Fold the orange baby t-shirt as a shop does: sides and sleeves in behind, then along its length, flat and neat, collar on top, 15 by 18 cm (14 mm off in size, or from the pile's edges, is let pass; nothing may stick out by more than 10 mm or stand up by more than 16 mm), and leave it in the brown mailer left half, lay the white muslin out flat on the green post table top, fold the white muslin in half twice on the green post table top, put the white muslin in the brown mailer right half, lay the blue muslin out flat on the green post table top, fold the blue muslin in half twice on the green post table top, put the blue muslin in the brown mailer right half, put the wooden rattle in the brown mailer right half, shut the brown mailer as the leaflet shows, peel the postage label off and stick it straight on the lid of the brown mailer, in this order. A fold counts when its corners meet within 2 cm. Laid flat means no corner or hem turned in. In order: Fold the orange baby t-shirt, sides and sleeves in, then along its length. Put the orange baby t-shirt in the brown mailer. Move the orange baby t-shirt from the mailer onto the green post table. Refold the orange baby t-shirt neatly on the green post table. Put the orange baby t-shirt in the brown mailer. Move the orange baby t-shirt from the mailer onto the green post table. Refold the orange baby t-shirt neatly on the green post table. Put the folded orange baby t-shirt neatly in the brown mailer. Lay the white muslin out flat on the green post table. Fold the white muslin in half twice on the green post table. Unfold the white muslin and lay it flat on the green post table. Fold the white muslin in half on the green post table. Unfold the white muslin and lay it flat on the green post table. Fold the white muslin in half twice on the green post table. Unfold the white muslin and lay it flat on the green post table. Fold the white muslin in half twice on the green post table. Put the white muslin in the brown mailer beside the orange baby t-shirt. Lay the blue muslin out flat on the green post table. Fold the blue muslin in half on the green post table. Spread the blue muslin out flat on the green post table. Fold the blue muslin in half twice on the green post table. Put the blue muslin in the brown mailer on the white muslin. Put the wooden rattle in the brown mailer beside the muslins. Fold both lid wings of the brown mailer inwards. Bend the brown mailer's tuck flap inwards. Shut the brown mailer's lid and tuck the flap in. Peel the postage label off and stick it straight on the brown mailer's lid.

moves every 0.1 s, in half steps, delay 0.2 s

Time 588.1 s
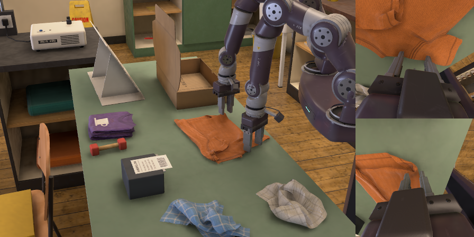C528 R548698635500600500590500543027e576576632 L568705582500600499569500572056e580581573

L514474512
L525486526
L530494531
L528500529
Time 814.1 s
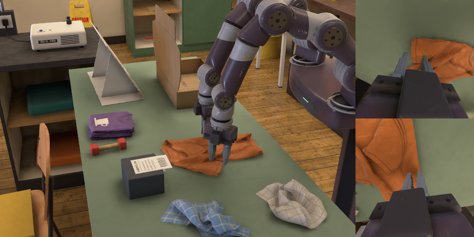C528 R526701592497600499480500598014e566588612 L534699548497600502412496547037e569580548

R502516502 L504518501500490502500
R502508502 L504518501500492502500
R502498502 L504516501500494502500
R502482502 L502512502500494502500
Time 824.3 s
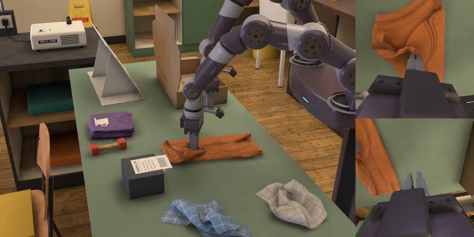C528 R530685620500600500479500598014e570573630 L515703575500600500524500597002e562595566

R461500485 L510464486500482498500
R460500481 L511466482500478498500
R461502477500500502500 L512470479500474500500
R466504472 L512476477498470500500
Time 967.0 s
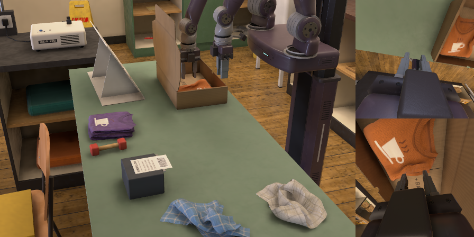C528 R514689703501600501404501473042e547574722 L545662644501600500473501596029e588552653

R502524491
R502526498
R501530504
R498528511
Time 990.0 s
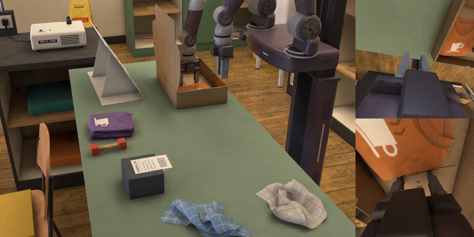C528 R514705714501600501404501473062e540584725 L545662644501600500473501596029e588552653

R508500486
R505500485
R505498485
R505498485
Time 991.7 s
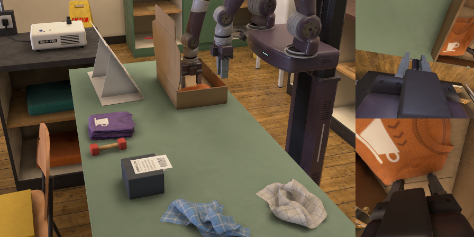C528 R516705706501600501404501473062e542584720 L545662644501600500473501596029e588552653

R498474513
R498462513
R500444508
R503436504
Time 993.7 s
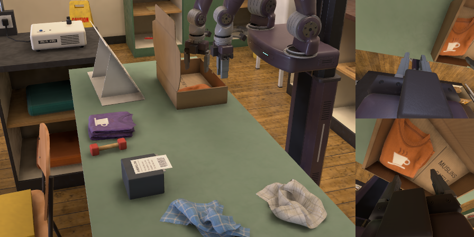C528 R523677698500600501412500548084e557564722 L545662644501600500473501596029e588552653

R510496488500532500500
R510496490500532500503
R512496490500532500500
R512496490500532500500
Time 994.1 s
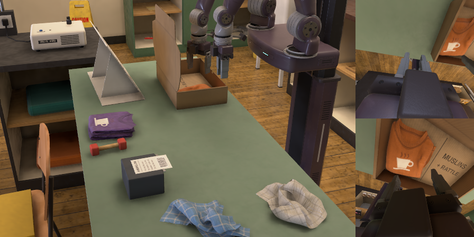C528 R525677695500600501426500568087e558564720 L545662643501600500473501596029e588552653

R510496490500532500500
R510496490500532500503
R510496490500532500500
R510496490498530500500
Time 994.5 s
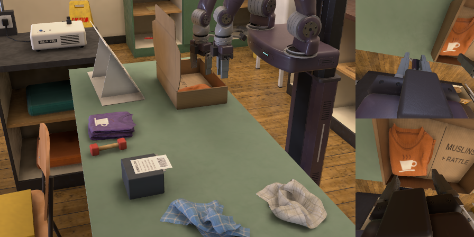C528 R527676693501600501446500584090e559564719 L545662644501600500473501596029e588552653

R510496490498528500500
R509496492500526500500
R507496495500520500500
R506498497500516500500
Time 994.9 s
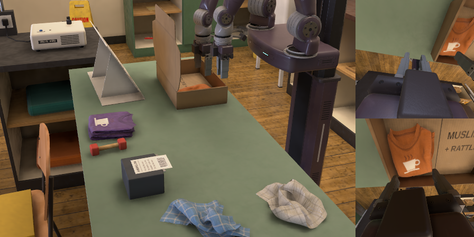C528 R529676690501600500466500594090e560563718 L545662644501600500473501596029e588552653

R504498497
R502498500
hold
hold
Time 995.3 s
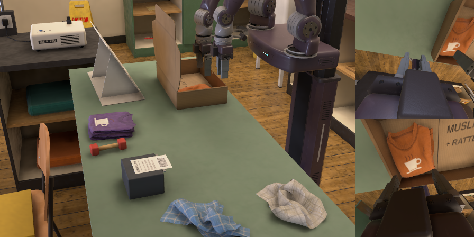C528 R529676690501600500473500596090e561563718 L545662643501600500473501596029e588552653

R509532504500498500500
R518566507500494500500
R520576508500492500500
R518574509500494502500
R514570508
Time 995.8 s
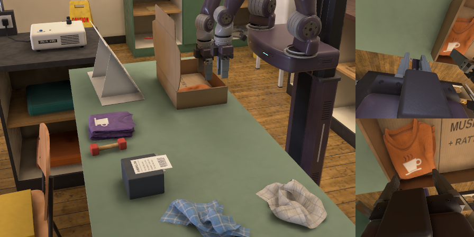C528 R532685691501600501470500595090e557570714 L545662644501600500473501596029e588552653

R507562503498498500500
R502550502
R500536502
R503518504
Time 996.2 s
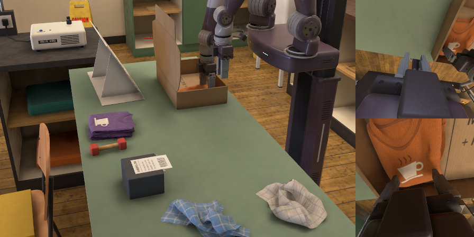C528 R533700691501600501468500595090e553580709 L545662643501600500473501596029e588552653

R502506502
hold
R502498502
R502470502
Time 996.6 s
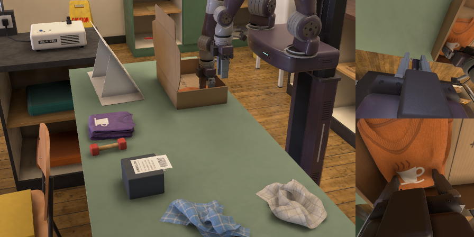C528 R533703691501600500468500595089e552581709 L545662644501600500473501596029e588552653

R498444500
R485452497
R472474491
R463486489
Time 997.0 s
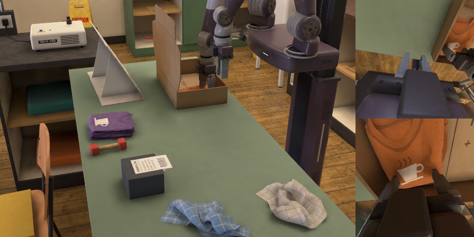C528 R533696691501600500468500595090e555575712 L545662643501600500473501596029e588552653

R465494488
R478520494
R496546499 L502498502
R502546502
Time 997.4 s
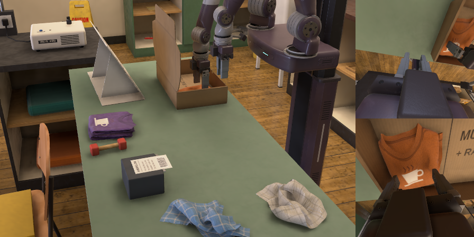C528 R525694688501600500468500595090e551578711 L545662643501600500473501596029e588552653

R502536502
R502518502
hold
hold
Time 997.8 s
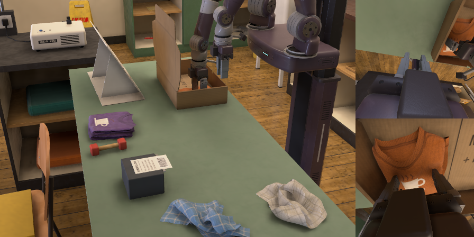C528 R525703688501600501468500595090e549584709 L545662643501600500473501596029e588552653

R502498502
R502468502
R500442500
R485452495
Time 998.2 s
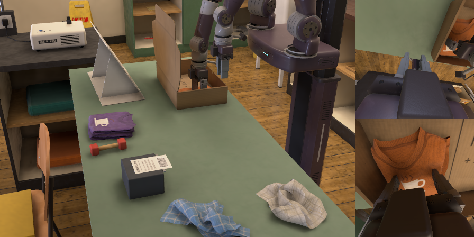C528 R525702689501600501468500595090e550582710 L545662643501600500473501596029e588552653

R470474489
R461486487
R463494489
R478522494
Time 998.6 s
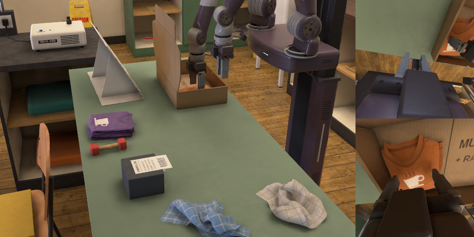C528 R520694687501600500468500595090e549579711 L545662644501600500473501596029e588552653

R496548499
R502548502
R502536502
R502518502
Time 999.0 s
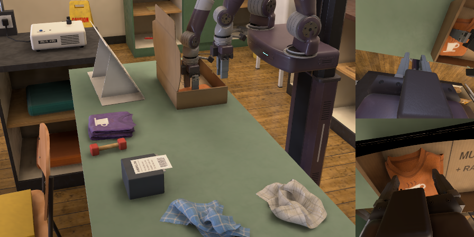C528 R516700685501600501468500595090e546586709 L545662643501600500473501596029e588552653

hold
hold
R502496502
R502468502
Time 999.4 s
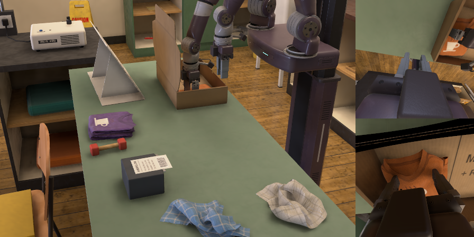C528 R516703685501600500468500595090e545588709 L545662643501600500473501596029e588552653

R502440502
R507444503500502500500
R513462506500504500500
R520466508500506500500
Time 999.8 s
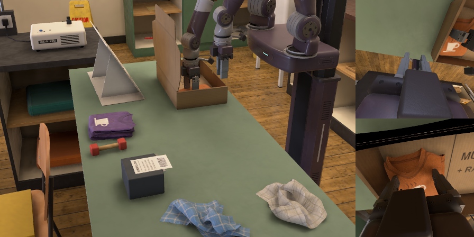C528 R516695685500600500468500595090e548581711 L545662643501600500473501596029e588552653

R524460510500506500500
R529454513500504500500
R532452516502504500500
R530454517
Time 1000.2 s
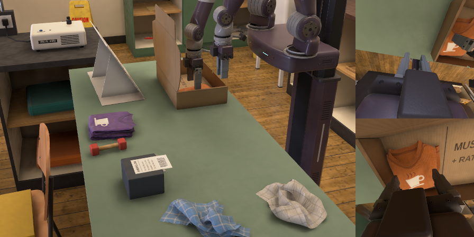C528 R520687687500600500472500596090e553572714 L545662643501600500473501596029e588552653

R525460516
R521468514
R516476511
R509486506
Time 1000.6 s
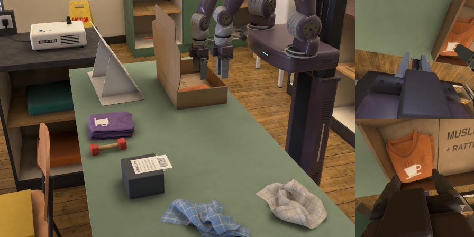C528 R526678690500600500473499596090e559565718 L545662643501600500473501596029e588552653

hold
hold
hold
R497506505496500499500
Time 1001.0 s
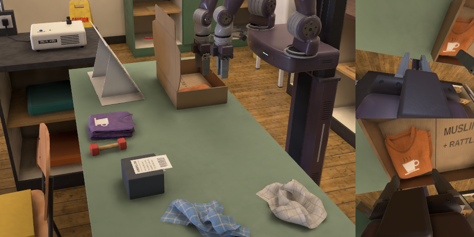C528 R528676691500600501473499596090e560563718 L545662643501600500473501596029e588552653

R491512508494500499497
R484518513491500498500
R479522518491500498497
R473526519489500498500
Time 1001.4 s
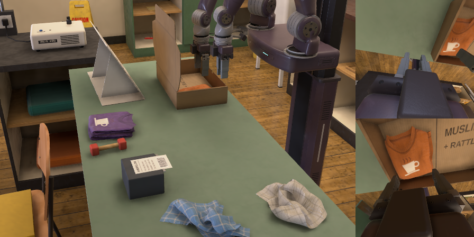C528 R526678692501600498473503596087e557565720 L545662643501600500473501596029e588552653

R472528522487500496500
R473530521487500496500
R475530519487500498495
R482532514487500498500
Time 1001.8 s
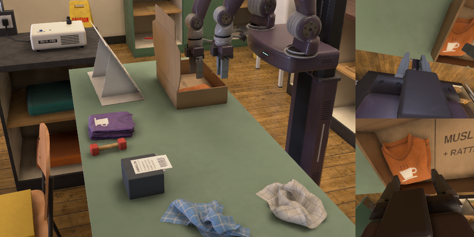C528 R520684697504599489473512596085e550570724 L545662643501600500473501596029e588552653

R489534508487500498500
R494536503491502498500
R500538500496502499500
R502538500
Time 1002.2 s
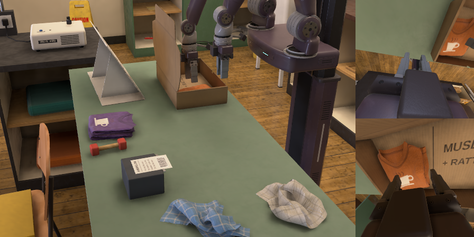C528 R516692699507598480473521594080e544577726 L545662644501600500473501596029e588552653

R504536499
R502528500
R502520502
R502510502
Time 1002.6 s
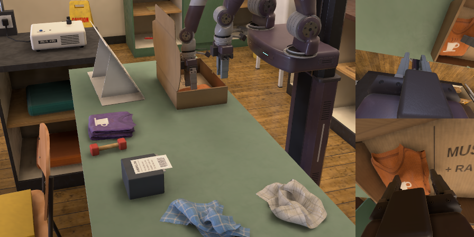C528 R516701699507598479474522594080e542584725 L545662644501600500473501596029e588552653

hold
R502498500
R502498500500500500494
hold
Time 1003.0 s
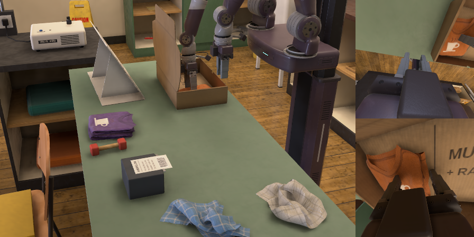C528 R516703699507598479474522594080e541585725 L545662644501600500473501596029e588552653

hold
hold
R502498500498500500493
R502500500
hold
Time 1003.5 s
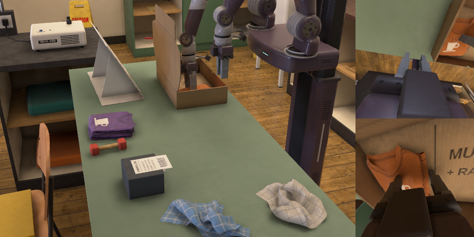C528 R516703699507598479474522594067e541585725 L545662644501600500473501596029e588552653

hold
R502498500500500502494
hold
R502500500
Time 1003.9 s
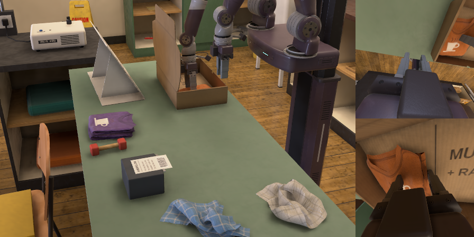C528 R516703699507597478474523594061e541585725 L545662644501600500473501596029e588552653

hold
hold
R502498502500500500494
hold
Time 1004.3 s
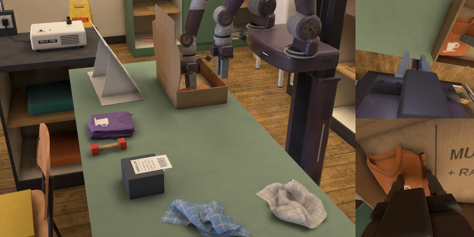C528 R516703698506597479474522594061e541585725 L545662644501600500473501596029e588552653

R502498500
hold
hold
R502500500500500500494
hold
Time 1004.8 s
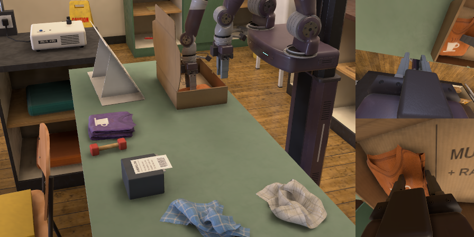C528 R516703698506597479474522594055e542585724 L545662644501600500473501596029e588552653

hold
R500498502
R500498502500500500497
hold
R502500500
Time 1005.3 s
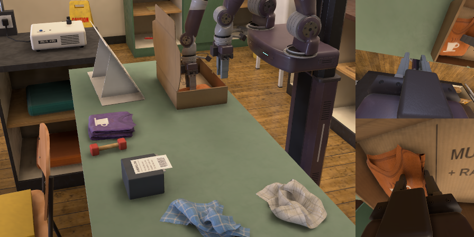C528 R516703698506597479474522594046e541585724 L545662644501600500473501596029e588552653

hold
hold
hold
hold
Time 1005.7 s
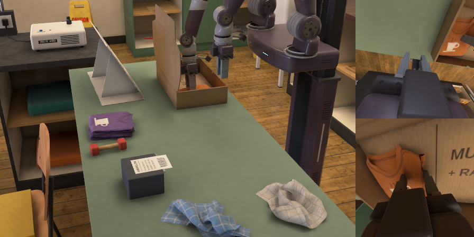C528 R516703698506597479474522594046e541586724 L545662644501600500473501596029e588552653

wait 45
R502498502
R501490504
R501482506
R499474506
R500466508500500500504
R500452508
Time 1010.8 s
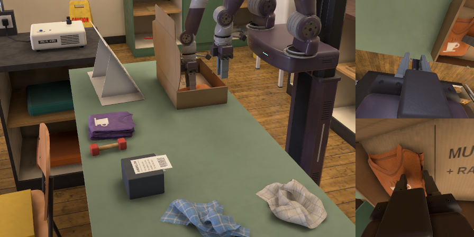C528 R516700699506597479474522594046e542583725 L545662644501600500473501596029e588552653

R501446506502500500511
R504456501504498501500
R511468496509498502513
R515468491513500504500
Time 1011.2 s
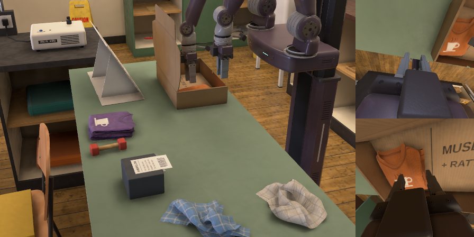C528 R516690700506598480473521594057e546575727 L545662644501600500473501596029e588552653

R521464490515500503512
R526460485517500503500
R529460482517500503505
R530468478515500503500
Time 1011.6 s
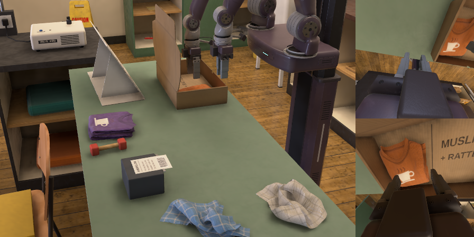C528 R520682697503600491473510596082e552568723 L545662644501600500473501596029e588552653

R532476476511500502503
R527482479506500501500
R520486486504500501500
R513492493
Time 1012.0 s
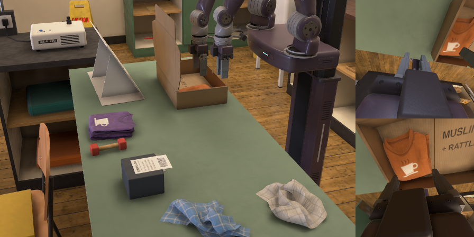C528 R526677692501600499473501596090e559564719 L545662643501600500473501596029e588552653

hold
R502500500500500500500
R500500502
hold
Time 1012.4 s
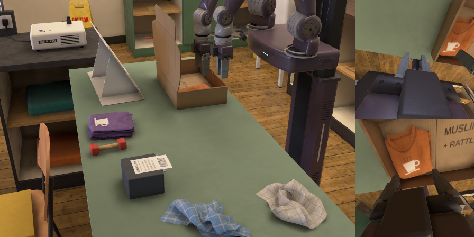C528 R528676691500600500473500596090e560563718 L545662644501600500473501596029e588552653

R502498502
B500504500
B499510500
B499517500
B499524500
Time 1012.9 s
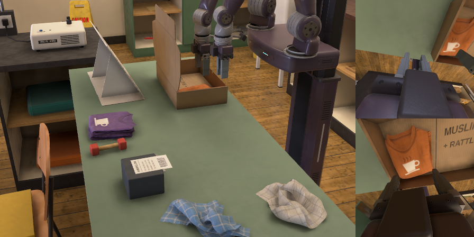C528 R528676691500600500473500596090e561563717 L545662643501600499473501596029e589552651

B499531500
B498537500
B498543499
B497549499
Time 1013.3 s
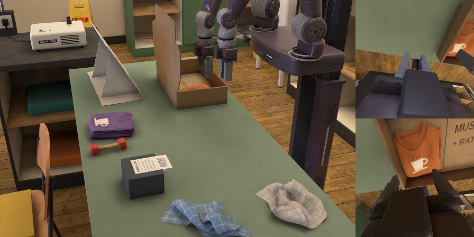C528 R532676679500600500473500596090e565563704 L549662631501600499473501596029e593552639

B497554500
B497558500
B497562500
B497565500
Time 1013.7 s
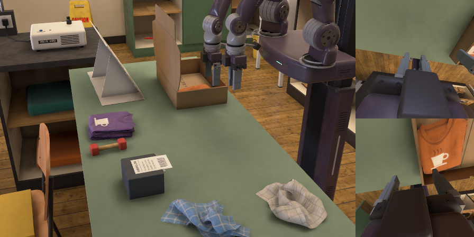C528 R539676658500600500473500596090e572563682 L556662610501600499473501596029e600552616

B496567499
B496569499
B496570500
B496570500
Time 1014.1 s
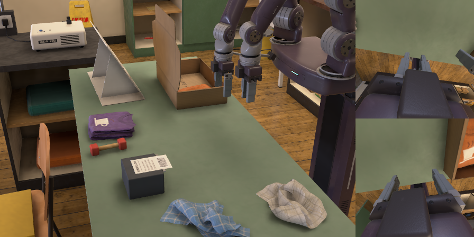C528 R548676630500600500473500596090e581563653 L565662582501600500473501596029e609552588

B497570500
B497569500
B496567499
B496564499
